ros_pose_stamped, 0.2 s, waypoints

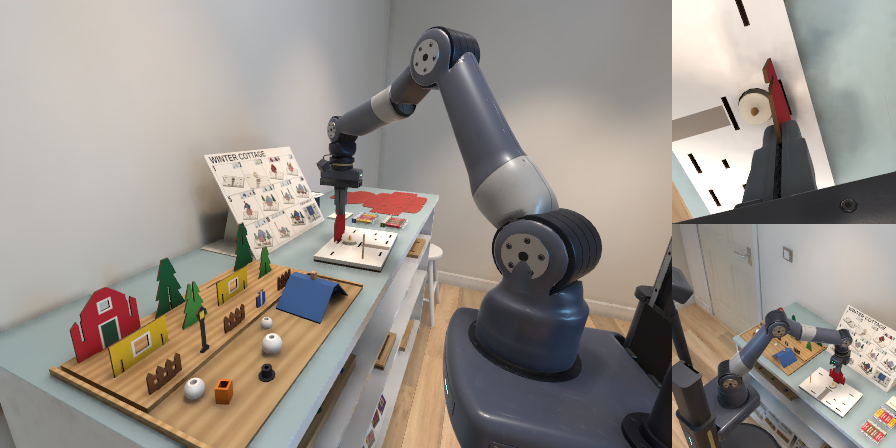R 470 -355 114, 0 0 -100, 100 -7 0, 2. Base. Camera 244 523 356, 25 -92 -30, -96 -27 3
pose: {position: {x: 0.4701, y: -0.3552, z: 0.1137}, orientation: {x: -0.730, y: -0.684, z: 0.002, w: 0.000}}
gripper: {position: 0.0019}
base: {forward: 0.0000, left: 0.0000, turn_left: 0.000}

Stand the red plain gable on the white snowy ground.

pose: {position: {x: 0.4711, y: -0.3547, z: 0.1081}, orientation: {x: -0.730, y: -0.684, z: 0.002, w: 0.000}}
gripper: {position: 0.0000}
base: {forward: 0.0001, left: 0.0002, turn_left: 0.000}
